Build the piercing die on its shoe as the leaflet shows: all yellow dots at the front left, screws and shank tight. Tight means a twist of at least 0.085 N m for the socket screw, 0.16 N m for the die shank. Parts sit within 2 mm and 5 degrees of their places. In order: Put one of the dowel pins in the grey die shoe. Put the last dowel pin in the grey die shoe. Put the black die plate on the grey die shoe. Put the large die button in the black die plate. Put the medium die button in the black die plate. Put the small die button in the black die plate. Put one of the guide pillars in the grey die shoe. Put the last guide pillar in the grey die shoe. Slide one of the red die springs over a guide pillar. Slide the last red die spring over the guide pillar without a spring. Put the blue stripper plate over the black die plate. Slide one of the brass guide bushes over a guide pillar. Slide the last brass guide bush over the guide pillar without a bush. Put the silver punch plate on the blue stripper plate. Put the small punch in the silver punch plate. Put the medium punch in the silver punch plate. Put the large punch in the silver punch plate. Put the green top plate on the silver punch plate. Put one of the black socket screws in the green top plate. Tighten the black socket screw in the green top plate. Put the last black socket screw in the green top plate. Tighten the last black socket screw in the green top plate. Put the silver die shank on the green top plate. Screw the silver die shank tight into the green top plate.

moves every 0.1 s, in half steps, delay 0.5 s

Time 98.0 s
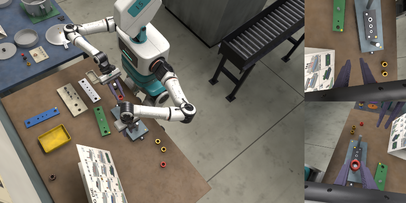C559 R477826443542573447421501438031e397782533 L488823387500600500580500560029e562771394

R500502500
hold
R500510500
R500516500
R498518499
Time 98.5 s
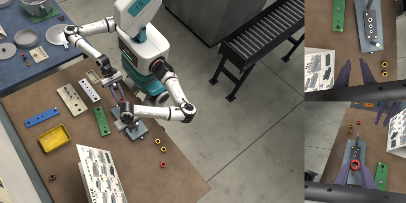C559 R477829441541573445420500440031e397783532 L488823387500600500580500560029e562771394

R498516499
R500518500
R500526500
R500536500
R500544500
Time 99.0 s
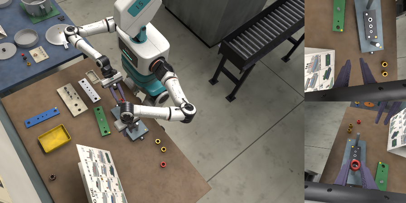C559 R477831441541573445420500440031e397784532 L488823387500600500580500560029e562771394

R500552500
R500556500
R500554500e503528500
R500548500e503524500
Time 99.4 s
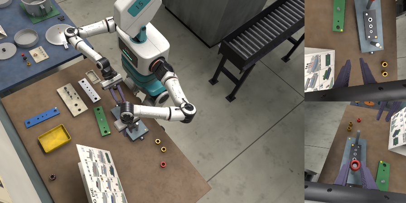C559 R477835441540573445420500440031e397787532 L489823387500600500580500560029e562771394

R500536500e502518501
R499526502
R499514502
hold
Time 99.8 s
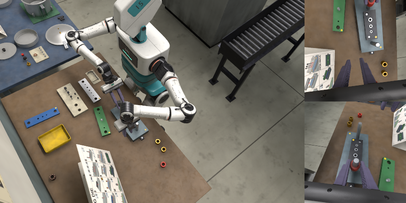C559 R477848441541573445420500440031e398795532 L489823387500600500580500560029e562771394

R500500500
hold
R500500500500500500514
R500500500500500500511
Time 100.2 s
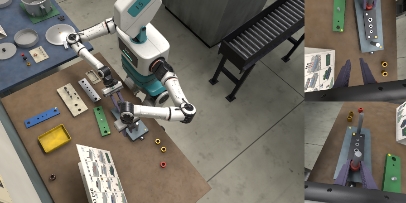C559 R477855441541573445420500440031e398798533 L488823387500600500580500560029e562771394

hold
hold
hold
hold
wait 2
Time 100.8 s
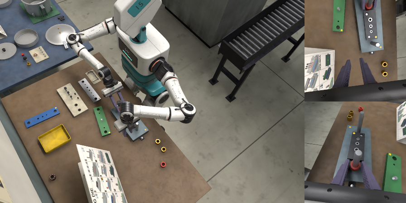C559 R477855441540573445420500440045e398798533 L488823387500600500580500560029e562771394

R500480500
R495460504
R476442523500504500500
R456430540500508500500
R449422544500512500500
R448418539500514500500e480446562 Le500502500
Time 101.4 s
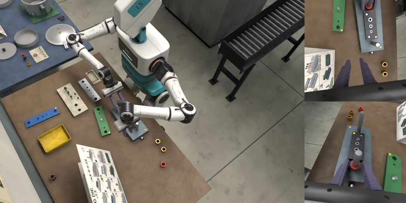C559 R477853441541573445420500440042e398797532 L488823387500600500580500560029e562771394

R450414525503516500500e487442552
R449414510503518500500e495442538
R446426483502518501500e503454510
R440446457503520502500e507466487
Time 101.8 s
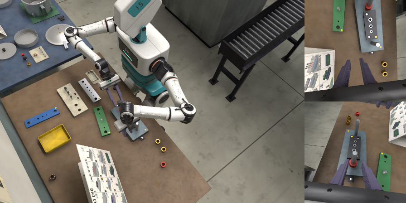C559 R469839448537573443416500445042e394789543 L488823387500600500580500560029e562771394

R433488442504522501500e507484476
R427524438504522501500e505506472
R419538442505522503500
R412536447505522503500
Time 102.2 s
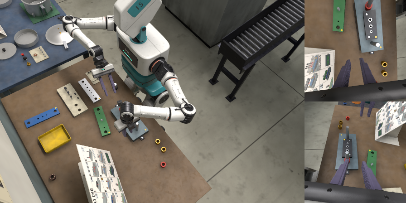C559 R459823451530573439411500455042e392779550 L488823387500600500580500560029e562772394

R408522454508522503500
R405506464508520503500
R424486485506516502500
R448474507506514502500
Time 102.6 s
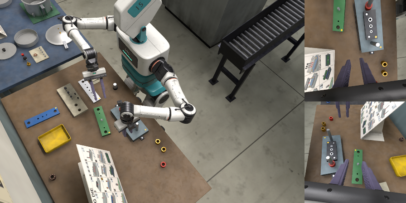C559 R442823437518576438404500472042e393777545 L488823387500600500580500560029e562771394

R473478513
R491492506
hold
hold
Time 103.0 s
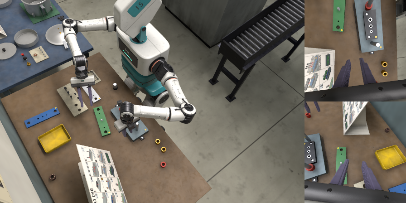C559 R423825430509580441401501485042e394777541 L488823387500600500580500560029e562772394

B499500501
B491500511
B477499528
R507498500 L506498502 B463499544
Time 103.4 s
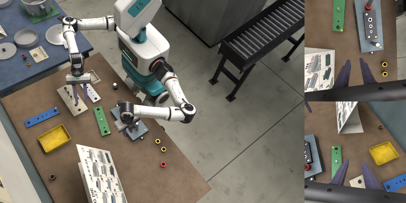C559 R420822431506581442401500489042e394775542 L488823387500600500580500560029e562772394

B455498553
L504498501 B456498552
B466499541
B481499524
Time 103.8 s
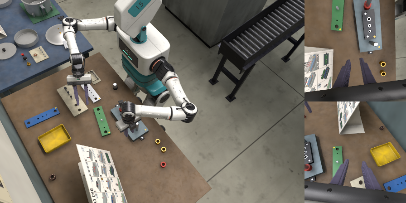C559 R426823430509581442401500485042e397775540 L496824388501600500578499563029e570771398

B495499510
R494502498 L492502497 B502500509
B503500519
L503502500 B502500532
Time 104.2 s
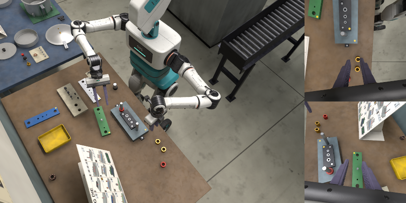C559 R456822430517581444404499471042e410775534 L532823400499600500568500573029e602772419

B501500542
R501500498 L502500501 B501501551
R501502498 B502500559
L503500500 B502500566
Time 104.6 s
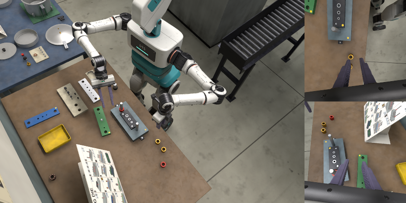C559 R460822428519581445406500467042e410775530 L537823400500600500565500576029e607772423

B502500572
B503500575
R503498500 B503500577
L500500500 B503501578
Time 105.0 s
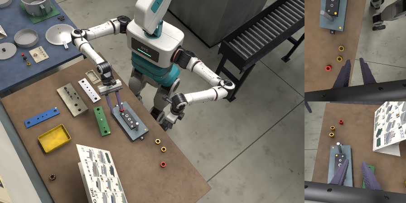C559 R475822419526581448411500455042e412775517 L554823402500600500555500584029e618772431

B503501578
R500500500 B503500576
B503500571
B502500565
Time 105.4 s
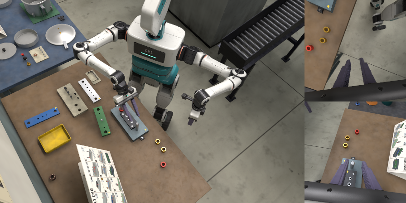C559 R501822409537581455423500437042e418775491 L583823409500600500535500594029e639772452

B502500559
B502500551
R497500500 L498500499 B502500542
B501500532
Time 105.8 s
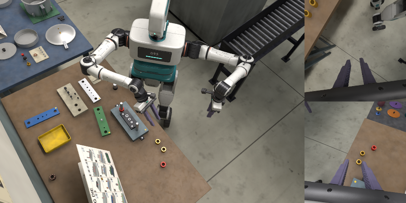C559 R535822404547581466442500419042e436775459 L614823426500600500510500600029e658772485

B501500521
B500500510
R498500499 L497500498
hold
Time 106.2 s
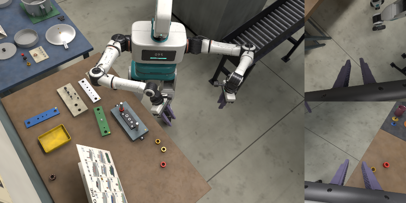C559 R556822406552581474455500411042e449775445 L630823440500600500494500600029e664772505

hold
R500500500
hold
hold
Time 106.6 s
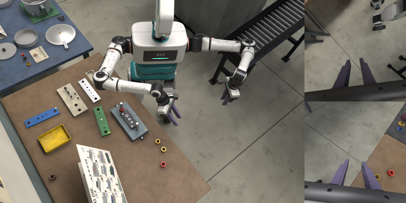C559 R561822407553581476459500409042e452775441 L634823443500600500490500599029e665772510

R492492477502506501513
R483488451500512503500
R475506428502516504500
R469530413502522504500
R465548408504524505500
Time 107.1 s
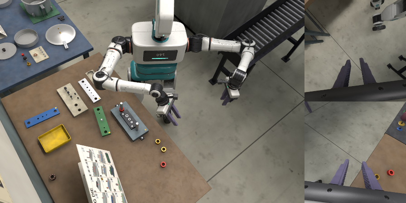C559 R560822407553581476459500409042e452775442 L634823443500600500490500599029e665772510

R466554410504524505500
R465558411502524504500
R466558414501524506500
R465560416502524504500
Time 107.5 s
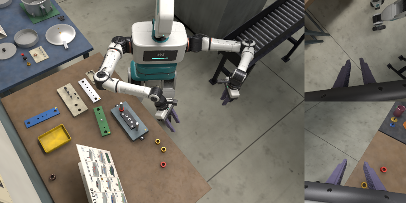C559 R555824392548583471448500415055e454776441 L634823443500600500490500599029e665772510

R467562420502524504500
R472564433502522504500
R483560451502518504500
R493548465500514503500
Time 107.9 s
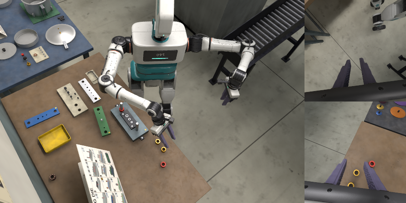C559 R549834375540585467435501424055e458780440 L634823443500600500490500599029e665772510

R498534479499510502500
R500520490
hold
hold
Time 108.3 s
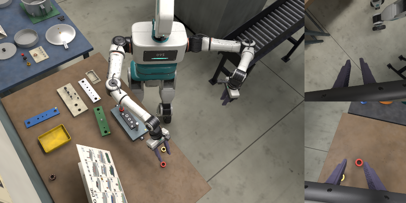C559 R542848360532587463424501435055e467786439 L634823443500600500490500599029e665772510

hold
R502520494
R504538491
R506544492
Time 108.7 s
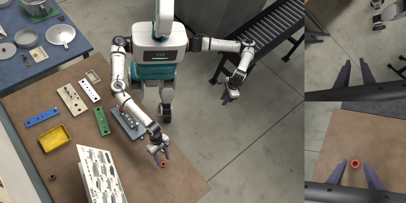C559 R542854356529588462420500440055e474790439 L634823443500600500490500599029e665772510

R506534492
R502520497500502500500
hold
hold
